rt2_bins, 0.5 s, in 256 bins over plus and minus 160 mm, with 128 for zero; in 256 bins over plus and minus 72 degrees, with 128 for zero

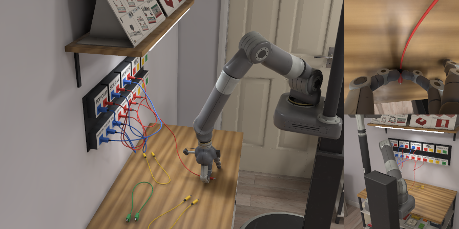R 406 302 786, -10 -8 -99, 7 -99 7, 3, tips 0 -16 157, 30 108 169, 0 9 160, -30 103 173. Base. Camera -7 1846 1852, 32 -85 -42, -93 -36 1

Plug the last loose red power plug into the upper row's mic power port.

0 128 128 161 128 128 128 255 128 128 128 128 121 132 128 128 128 128 128 128 128 128 128
